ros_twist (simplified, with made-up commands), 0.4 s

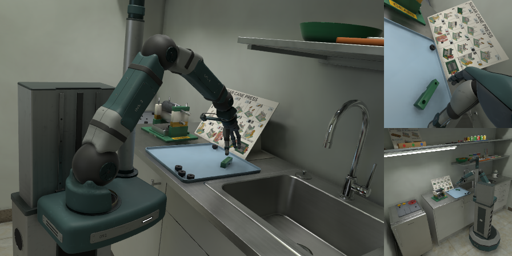R 31 623 990, 20 6 -98, -31 95 0, 96, tips 15 -12 123, 21 106 124, 4 106 125. Base. Camera 734 -394 1371, -66 71 -25, 71 69 12

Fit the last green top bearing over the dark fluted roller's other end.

twist: {linear: {x: -0.063, y: 0.005, z: 0.001}, angular: {x: 0.02, y: -0.01, z: 0.09}}
gripper: {position: 0.096}
thumb: {thumb_x: 0.000, thumb_y: 0.000, thumb_z: 0.000}
index: {index_x: 0.000, index_y: 0.000, index_z: 0.000}
middle: {middle_x: 0.000, middle_y: 0.000, middle_z: 0.000}
cmd_vel: {linear: {x: 0.000, y: 0.000}, angular: {z: 0.000}}
